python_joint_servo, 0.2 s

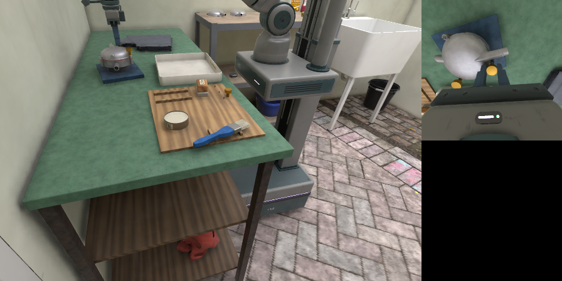R joints 7 51 -18 64 15 68 -28, 688 -178 933, 0 1 -100, 7 -100 -1, 23. Torso joints 494. Base. Camera 577 917 1195, -22 -77 -60, -97 25 3
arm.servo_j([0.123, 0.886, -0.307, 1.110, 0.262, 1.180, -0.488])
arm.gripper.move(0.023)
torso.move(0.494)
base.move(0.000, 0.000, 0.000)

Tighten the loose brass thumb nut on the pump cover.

arm.servo_j([0.049, 0.893, -0.434, 1.131, 0.349, 1.181, 0.016])
arm.gripper.move(0.000)
torso.move(0.495)
base.move(0.000, 0.000, -0.001)
